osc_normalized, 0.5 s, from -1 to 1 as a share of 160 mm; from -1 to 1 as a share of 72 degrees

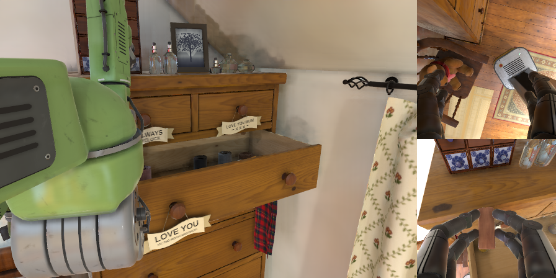R 559 72 1600, 66 42 -63, 54 -84 0, 17, tips 19 -17 146, 18 17 146, -18 20 148, -18 -20 148. L 335 210 1087, 10 -6 -99, -56 -83 -1, 126, tips 18 74 147, 18 -74 147, -18 -74 147, -18 74 147. Camera -129 -388 1608, 93 25 -28, 26 -96 1

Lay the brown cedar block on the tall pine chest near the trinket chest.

[0.334, 0.363, 0.073, -0.014, 0.021, -0.012, 0.72, 0.000, 0.000, 0.000, 0.000, 0.000, 0.000, 0.000, -0.013, -0.008, 0.000, 0.015, -0.008, 0.001, 0.003, -0.001, 0.000, 0.000, 0.000, -1.00, 0.000, 0.000, 0.000, 0.000, 0.000, 0.000, 0.000, 0.000, 0.000, 0.000, 0.000, 0.000]
